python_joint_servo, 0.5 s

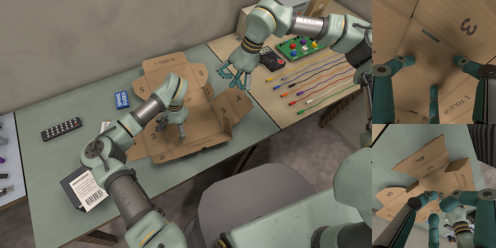R joints 107 32 -96 91 -100 100 87, 521 -118 187, -1 19 -98, -51 84 17, 9, tips 0 0 147, 16 10 108, -17 9 108. L joints 76 24 -77 92 -144 120 90, 519 94 17, 1 0 -100, 42 91 0, 80, tips 0 49 147, 42 -23 145, -41 -24 146. Torso joints 259. Base. Camera 93 215 763, 49 -19 -85, -35 -94 1
right.servo_j([1.875, 0.561, -1.678, 1.596, -1.748, 1.752, 1.512])
right.gripper.move(0.009)
right.move_thumb(0.000, 0.000, 0.147)
right.move_index(0.016, 0.010, 0.108)
right.move_middle(-0.017, 0.009, 0.108)
left.servo_j([1.318, 0.414, -1.340, 1.612, -2.520, 2.095, 1.577])
left.gripper.move(0.080)
left.move_thumb(0.000, 0.049, 0.147)
left.move_index(0.042, -0.023, 0.145)
left.move_middle(-0.041, -0.024, 0.146)
torso.move(0.259)
base.move(0.000, 0.000, 0.000)

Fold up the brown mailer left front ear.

right.servo_j([1.896, 0.514, -1.685, 1.574, -1.747, 1.770, 1.449])
right.gripper.move(0.010)
right.move_thumb(0.000, -0.002, 0.147)
right.move_index(0.017, 0.010, 0.110)
right.move_middle(-0.017, 0.010, 0.109)
left.servo_j([1.302, 0.413, -1.344, 1.606, -2.525, 2.083, 1.578])
left.gripper.move(0.087)
left.move_thumb(0.000, 0.052, 0.147)
left.move_index(0.044, -0.026, 0.146)
left.move_middle(-0.044, -0.026, 0.147)
base.move(0.000, 0.000, 0.001)
